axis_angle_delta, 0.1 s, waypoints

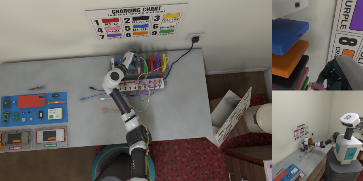R 449 -637 1012, -46 -70 -55, 82 -58 4, 2, tips 17 35 106, 18 57 108, 6 46 62, -10 43 56, -22 42 51. Base. Camera 206 -383 2091, 13 -11 -99, -69 -72 -1

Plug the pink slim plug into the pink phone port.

position: 0.0 0.0 0.0; rotation: -0.51 -0.85 -0.14 0.5; gripper: 0.0; thumb: 0.1 1.1 -0.6; index: 0.2 -1.0 -0.6; middle: 0.0 -0.1 0.1; ring: 0.0 0.0 0.1; little: 0.1 -0.1 0.1
base: 0.0 0.0 0.0
